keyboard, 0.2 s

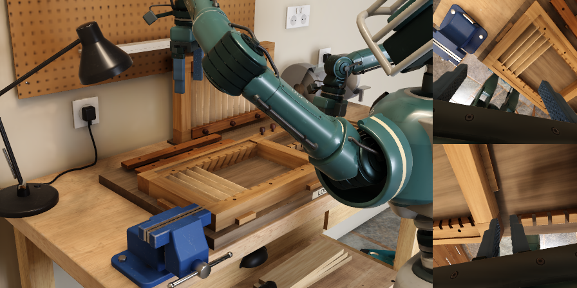R 309 507 1376, -15 98 -14, 71 21 68, 17. L -54 274 1099, 0 100 0, 28 0 96, 110. Base. Camera 621, 1 36 93, 100 -2 0

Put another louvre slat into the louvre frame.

R> d36 r2 w29 i3 l3
